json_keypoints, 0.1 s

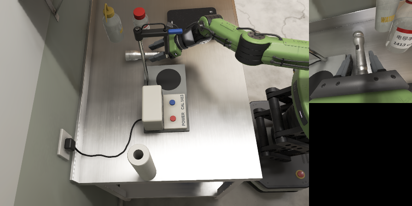R 666 -216 30, 87 0 -49, 0 -100 0, 49. Camera 591 451 971, 7 -42 -90, -100 1 -8
{"arm": {"points": [561.6, -215.9, 88.4, 666.3, -181.2, 29.8, 666.3, -250.5, 29.8]}}

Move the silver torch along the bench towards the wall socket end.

{"arm": {"points": [565.2, -215.7, 89.5, 669.1, -181.0, 29.4, 669.1, -250.3, 29.3]}}
